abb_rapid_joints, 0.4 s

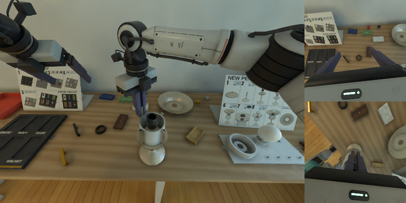R joints 107 2 -93 72 -73 93 25, 466 45 236, 0 0 -100, 71 -70 0, 10. L joints 128 62 -104 111 -95 82 54, 533 312 342, 57 6 -82, 10 -99 0, 120. Torso joints 400. Base. Head 0 39. Camera 156 0 541, 78 0 -63, 0 -100 0
T_ROB_R: MoveAbsJ [106.9,1.7,-93.0,72.3,-73.3,92.7,25.1], vmax, fine, tool0;
T_ROB_R: g_MoveTo 10.1;
T_ROB_L: MoveAbsJ [128.3,61.9,-104.2,110.8,-94.8,81.5,54.1], vmax, fine, tool0;
T_ROB_L: g_MoveTo 120.4;
Set_torso [400.4];
Set_base [0.0,0.0,0.0];
Set_head [0.0,39.0];

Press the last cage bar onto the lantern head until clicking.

T_ROB_R: MoveAbsJ [104.5,2.0,-94.5,73.9,-75.0,90.3,25.6], vmax, fine, tool0;
T_ROB_R: g_MoveTo 0.1;
Set_base [0.1,0.1,0.0];
